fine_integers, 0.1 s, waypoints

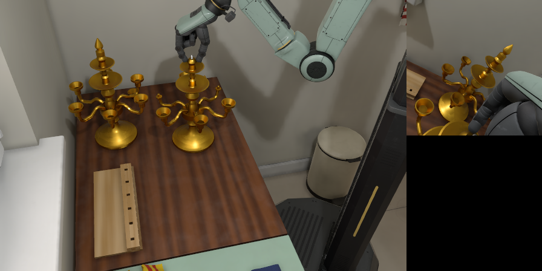R 528 143 351, 0 1 -100, 91 42 0, 13, tips 20 33 149, 21 77 150, 9 54 76, -13 51 67. Base. Camera 12 1094 1009, 33 -66 -68, -89 -45 0
52786,14311,35131,-16811,-26442,-112,1318,2009,3313,14897,2065,7678,15037,851,5403,7577,-1338,5148,6742,0,0,0

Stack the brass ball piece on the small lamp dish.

52796,14309,35398,-16810,-26440,-113,1285,1993,3394,14876,2074,7629,15016,849,5328,7646,-1333,5065,6792,-12,0,-6
